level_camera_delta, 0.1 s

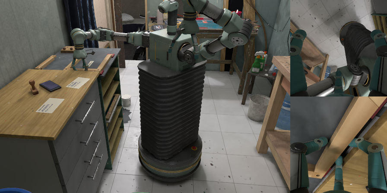R -453 658 1492, -2 99 -13, -12 -13 -98, 49, tips 0 -36 147, 26 16 145, -27 16 146. L 195 388 1088, 0 100 0, -99 0 15, 142, tips 0 82 147, 71 -41 147, -71 -41 147. Base. Camera 1599, -1 51 86, 100 2 0

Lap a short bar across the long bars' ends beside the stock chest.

R500499498500500500515t500500500i512504502m489504501 L500500500 B500500500
